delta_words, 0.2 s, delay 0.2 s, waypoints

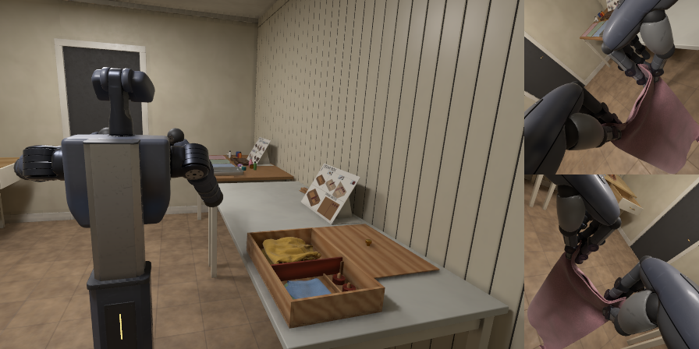R -501 301 1435, -18 98 12, -81 -21 55, 0, tips 13 40 122, 21 48 125, 4 50 126, -12 47 122, -28 49 109. L -585 302 1395, 2 98 21, -10 21 -97, 0, tips 13 -43 125, 21 -54 127, 3 -52 128, -13 -47 121, -28 -49 109. Base. Camera 605, 1 21 98, 100 -4 0

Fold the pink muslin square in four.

R down 1 away 1 tipaway 0t507531484i497479489m502488493r500501500l500500500 L down 1 away 2 tipaway 0t504478492i499517494m502510495r500499500l500500500 B495500494
